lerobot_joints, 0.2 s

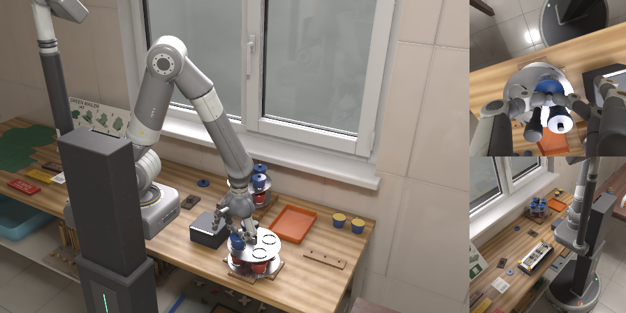R joints 76 13 13 143 -15 28 -134, 201 -292 140, 0 0 -100, 34 94 0, 9, tips 0 -14 157, 30 95 176, 0 18 159, -30 95 176. Torso joints 785. Base. Camera -849 -876 1098, 76 44 -48, 49 -87 0
{"j1.pos": 76.4, "j2.pos": 13.4, "j3.pos": 12.9, "j4.pos": 142.6, "j5.pos": -14.8, "j6.pos": 28.4, "j7.pos": -134.5, "grip.pos": 6, "thumb_x.pos": 0.0, "thumb_y.pos": -14.4, "thumb_z.pos": 157.1, "index_x.pos": 30.3, "index_y.pos": 94.6, "index_z.pos": 175.8, "middle_x.pos": 0.0, "middle_y.pos": 17.5, "middle_z.pos": 159.4, "ring_x.pos": -30.3, "ring_y.pos": 94.8, "ring_z.pos": 175.9, "t1.pos": 785.2, "forward.pos": 0.0, "left.pos": 0.0, "turn_left.pos": 0.0}

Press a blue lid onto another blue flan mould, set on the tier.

{"j1.pos": 76.6, "j2.pos": 12.6, "j3.pos": 13.2, "j4.pos": 142.6, "j5.pos": -14.6, "j6.pos": 29.4, "j7.pos": -135.1, "grip.pos": 9, "thumb_x.pos": 0.0, "thumb_y.pos": -17.9, "thumb_z.pos": 157.0, "index_x.pos": 30.3, "index_y.pos": 95.0, "index_z.pos": 175.6, "middle_x.pos": 0.0, "middle_y.pos": 20.0, "middle_z.pos": 159.4, "ring_x.pos": -30.3, "ring_y.pos": 95.6, "ring_z.pos": 176.0, "t1.pos": 785.3, "forward.pos": -0.1, "left.pos": 0.0, "turn_left.pos": 0.0}
